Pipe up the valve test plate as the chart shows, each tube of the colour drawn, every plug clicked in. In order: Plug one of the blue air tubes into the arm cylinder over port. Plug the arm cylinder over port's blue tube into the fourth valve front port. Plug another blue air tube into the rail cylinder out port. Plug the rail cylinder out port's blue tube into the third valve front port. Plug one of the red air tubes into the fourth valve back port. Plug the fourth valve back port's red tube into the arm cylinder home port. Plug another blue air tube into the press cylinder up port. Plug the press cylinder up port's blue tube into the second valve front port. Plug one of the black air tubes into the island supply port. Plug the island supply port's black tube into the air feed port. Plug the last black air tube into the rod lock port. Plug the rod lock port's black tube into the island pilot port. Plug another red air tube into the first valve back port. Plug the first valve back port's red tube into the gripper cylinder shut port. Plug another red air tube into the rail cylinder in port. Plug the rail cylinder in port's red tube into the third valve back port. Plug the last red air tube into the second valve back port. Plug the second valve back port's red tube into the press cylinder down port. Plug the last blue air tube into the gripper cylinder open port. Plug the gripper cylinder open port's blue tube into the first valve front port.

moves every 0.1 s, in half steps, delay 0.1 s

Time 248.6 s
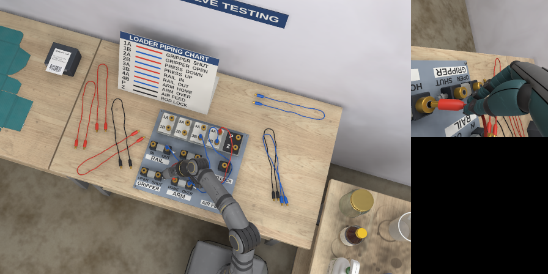C573 R476965349494596529403500477000t515535606i517547607m505538553e543899279

hold
R502498499
R504498499
hold
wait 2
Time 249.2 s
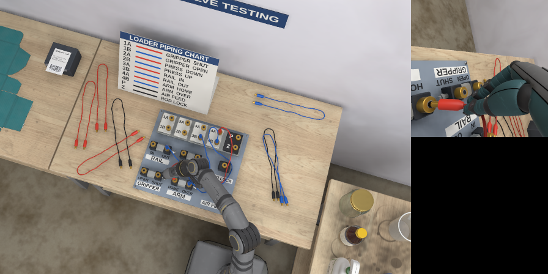C573 R476965349494596529403500477000t515535606i517547607m505538553e543899279

R500500500
R498502501t498514496i499486495
R498504501t498513496
R500506502i499487495m500500501
R502508500t500512496
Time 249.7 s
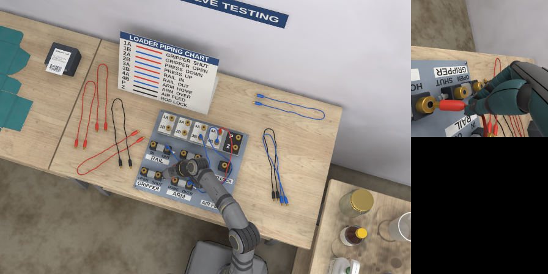C573 R476965349494596529403500477000t513535606i514547607m505538553e543900279

R502510500i502487496
Rm500499501
R502506499
hold
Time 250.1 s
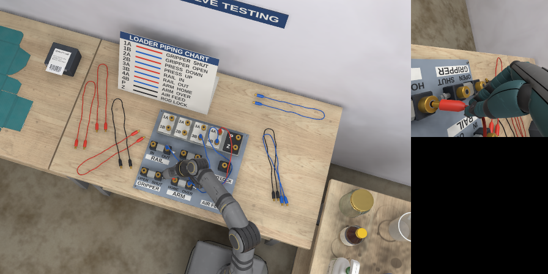C573 R476967349494596529403500477000t513534606i514546606m505537554e543900280

R504500499t500512496m500500501
R507498498i501489496
R510498494
R513496491
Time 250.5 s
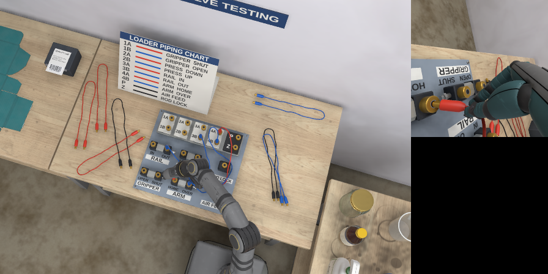C573 R476967349494596529403500478000t513533606i514545606m505537555e543900280

R515498487i502490497
R518498486
R518500486
R517504488
